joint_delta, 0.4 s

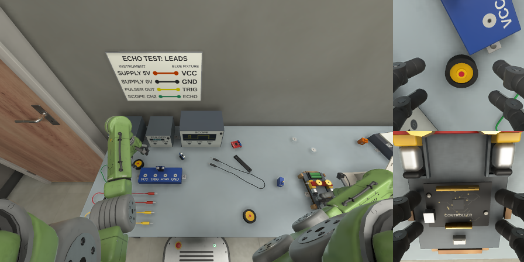R joints 64 -5 60 41 40 -118 66, 280 -602 853, 0 0 -100, 0 -100 0, 74, tips 19 -45 147, 18 45 147, -18 48 147, -18 -48 147. L joints 14 -19 76 44 45 -127 1, 483 296 898, 0 0 -100, -87 50 0, 67, tips 19 42 146, 18 -41 147, -18 -42 147, -18 42 147. Torso joints 758. Base. Head 0 52. Camera 108 -1 1598, 62 0 -79, 0 -100 0

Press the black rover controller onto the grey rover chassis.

R496506495528525455249475t500511500i500487500m500482500r500513500 L500500500500500500500501t500500500i500500500m500500500r500500500 B500500500
